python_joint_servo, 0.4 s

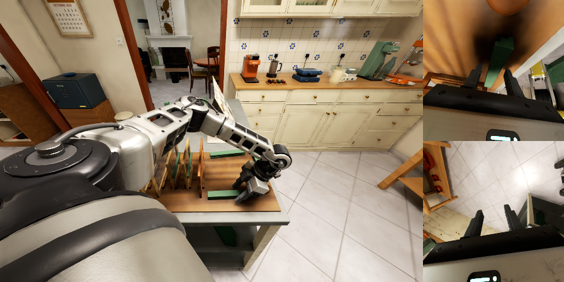R joints 138 71 -108 116 -84 97 -30, 407 -333 364, 36 -11 -93, -89 27 -38, 46. L joints 79 33 -106 90 -90 97 18, 374 215 35, -38 32 -86, -65 -76 0, 48. Torso joints 468. Base. Head 47 38. Camera 99 63 514, 54 58 -62, 73 -68 0
right.servo_j([2.402, 1.235, -1.889, 2.031, -1.467, 1.687, -0.525])
right.gripper.move(0.046)
left.servo_j([1.377, 0.577, -1.853, 1.568, -1.571, 1.685, 0.319])
left.gripper.move(0.048)
torso.move(0.468)
base.move(0.000, 0.000, 0.000)
head.move(0.820, 0.665)

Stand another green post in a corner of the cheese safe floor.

left.servo_j([1.362, 0.576, -1.863, 1.566, -1.589, 1.669, 0.326])
head.move(0.818, 0.665)
